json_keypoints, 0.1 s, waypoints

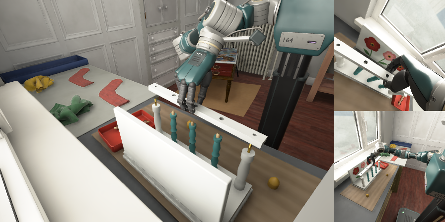R 613 -99 233, -2 -6 -100, 100 -5 -1, 23, tips 15 26 124, 23 64 125, 6 64 125, -10 42 56, -22 42 51. Base. Camera 952 134 484, -59 -59 -55, -68 73 -5
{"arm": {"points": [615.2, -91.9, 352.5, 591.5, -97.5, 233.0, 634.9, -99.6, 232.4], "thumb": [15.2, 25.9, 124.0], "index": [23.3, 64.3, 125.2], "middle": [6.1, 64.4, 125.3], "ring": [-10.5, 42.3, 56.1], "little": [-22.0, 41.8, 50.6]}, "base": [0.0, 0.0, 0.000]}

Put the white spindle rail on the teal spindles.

{"arm": {"points": [619.0, -92.5, 351.7, 603.4, -98.4, 231.9, 632.4, -99.8, 231.8], "thumb": [16.0, 39.6, 120.4], "index": [22.6, 58.5, 124.2], "middle": [6.3, 58.7, 123.2], "ring": [-10.7, 42.5, 55.8], "little": [-21.6, 41.8, 50.6]}, "base": [-0.1, -0.6, 0.000]}
